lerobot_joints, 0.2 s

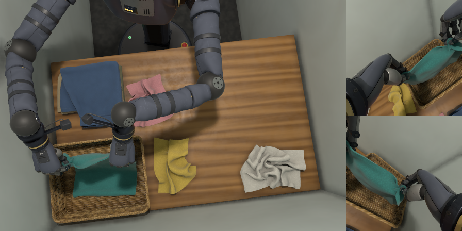R joints 84 27 -55 69 60 -75 15, 714 -142 289, 12 3 -99, 93 34 12, 0, tips 20 49 121, 24 61 127, 6 55 126, -12 48 121, -28 51 109. L joints 89 16 -65 80 47 -87 62, 664 39 298, 15 -14 -98, -99 -9 -14, 0, tips 16 -40 125, 22 -54 127, 4 -47 126, -13 -47 121, -28 -49 109. Torso joints 640. Base. Camera 579 216 1169, -9 -1 -100, -15 99 0
{"right_j1.pos": 84.5, "right_j2.pos": 26.8, "right_j3.pos": -55.0, "right_j4.pos": 69.0, "right_j5.pos": 60.4, "right_j6.pos": -75.5, "right_j7.pos": 15.1, "right_grip.pos": 0, "right_thumb_x.pos": 19.7, "right_thumb_y.pos": 48.5, "right_thumb_z.pos": 120.9, "right_index_x.pos": 23.8, "right_index_y.pos": 61.0, "right_index_z.pos": 127.1, "right_middle_x.pos": 5.9, "right_middle_y.pos": 54.9, "right_middle_z.pos": 126.4, "right_ring_x.pos": -12.1, "right_ring_y.pos": 48.5, "right_ring_z.pos": 121.1, "right_little_x.pos": -27.9, "right_little_y.pos": 50.7, "right_little_z.pos": 108.8, "left_j1.pos": 89.2, "left_j2.pos": 16.4, "left_j3.pos": -65.0, "left_j4.pos": 80.4, "left_j5.pos": 47.5, "left_j6.pos": -87.3, "left_j7.pos": 62.3, "left_grip.pos": 0, "left_thumb_x.pos": 16.3, "left_thumb_y.pos": -40.0, "left_thumb_z.pos": 125.1, "left_index_x.pos": 21.8, "left_index_y.pos": -53.8, "left_index_z.pos": 126.6, "left_middle_x.pos": 4.4, "left_middle_y.pos": -47.3, "left_middle_z.pos": 125.5, "left_ring_x.pos": -12.9, "left_ring_y.pos": -47.4, "left_ring_z.pos": 121.2, "left_little_x.pos": -27.9, "left_little_y.pos": -48.6, "left_little_z.pos": 108.8, "t1.pos": 639.7, "forward.pos": 0.0, "left.pos": 0.0, "turn_left.pos": 0.0}

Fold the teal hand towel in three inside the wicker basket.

{"right_j1.pos": 84.4, "right_j2.pos": 27.0, "right_j3.pos": -55.0, "right_j4.pos": 69.1, "right_j5.pos": 60.4, "right_j6.pos": -75.5, "right_j7.pos": 15.1, "right_grip.pos": 0, "right_thumb_x.pos": 21.1, "right_thumb_y.pos": 79.6, "right_thumb_z.pos": 99.7, "right_index_x.pos": 18.9, "right_index_y.pos": 30.8, "right_index_z.pos": 112.4, "right_middle_x.pos": 5.2, "right_middle_y.pos": 41.2, "right_middle_z.pos": 118.8, "right_ring_x.pos": -12.1, "right_ring_y.pos": 48.5, "right_ring_z.pos": 121.1, "right_little_x.pos": -27.9, "right_little_y.pos": 50.7, "right_little_z.pos": 108.8, "left_j1.pos": 89.2, "left_j2.pos": 16.4, "left_j3.pos": -65.0, "left_j4.pos": 80.4, "left_j5.pos": 47.5, "left_j6.pos": -87.4, "left_j7.pos": 62.3, "left_grip.pos": 0, "left_thumb_x.pos": 21.5, "left_thumb_y.pos": -86.6, "left_thumb_z.pos": 96.1, "left_index_x.pos": 17.9, "left_index_y.pos": -24.7, "left_index_z.pos": 111.4, "left_middle_x.pos": 6.0, "left_middle_y.pos": -33.6, "left_middle_z.pos": 117.3, "left_ring_x.pos": -12.9, "left_ring_y.pos": -47.2, "left_ring_z.pos": 121.1, "left_little_x.pos": -27.9, "left_little_y.pos": -48.6, "left_little_z.pos": 108.8, "t1.pos": 639.6, "forward.pos": -0.1, "left.pos": 0.0, "turn_left.pos": 0.0}
